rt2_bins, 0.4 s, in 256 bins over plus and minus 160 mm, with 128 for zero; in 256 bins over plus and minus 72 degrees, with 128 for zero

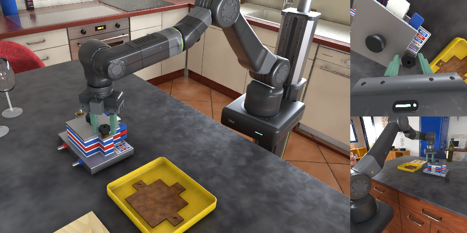R 726 -189 115, 0 0 -100, -51 86 0, 42. Base. Camera 1164 431 628, -66 -54 -53, -65 76 4

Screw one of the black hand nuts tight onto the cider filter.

0 128 128 128 128 128 180 249 128 128 128
